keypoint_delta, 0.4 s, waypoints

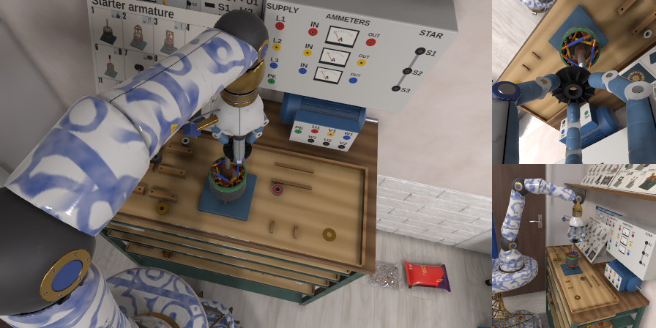R 5 541 344, 0 100 0, -5 0 100, 40, tips 0 -27 145, 25 14 146, -25 14 146. Base. Camera 797, 4 87 48, 100 -4 0

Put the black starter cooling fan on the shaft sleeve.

R479506503499499514500500485t500508497i487493495m514493495 B500500500
